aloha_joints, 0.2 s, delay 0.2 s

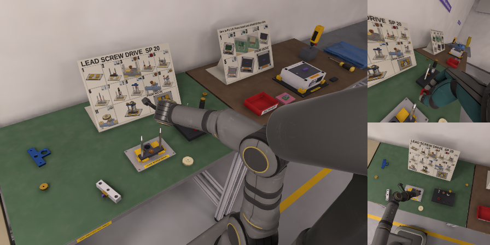R joints 19 4 26 111 -53 47 125, 524 -45 169, 46 9 -88, 21 -98 1, 6, tips 14 27 104, 13 53 105, 5 37 53. Torso joints 497. Base. Camera -50 362 788, 57 -49 -66, -59 -80 9
[0.334, 0.071, 0.457, 1.940, -0.930, 0.829, 2.187, 0.07, 0.014, 0.027, 0.104, 0.013, 0.053, 0.105, 0.005, 0.037, 0.053, 0.497, 0.000, 0.000, 0.000]

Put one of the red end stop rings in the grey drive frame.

[0.183, 0.191, 0.572, 1.874, -1.020, 0.984, 2.389, 0.00, 0.015, 0.030, 0.103, 0.013, 0.049, 0.104, 0.005, 0.037, 0.055, 0.497, 0.000, 0.000, 0.000]
